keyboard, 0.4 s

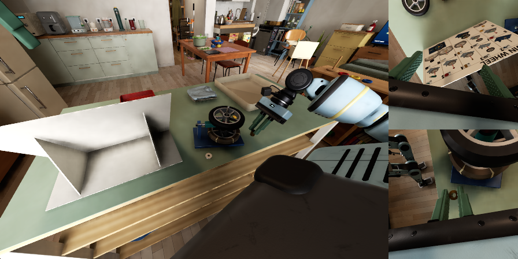R 241 355 378, -49 84 -22, -40 0 92, 17. L -348 40 286, 7 96 28, 97 0 -24, 110. Base. Camera 430, 0 68 73, 100 0 0

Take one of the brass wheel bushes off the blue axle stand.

R> f43 w1 e1 x17
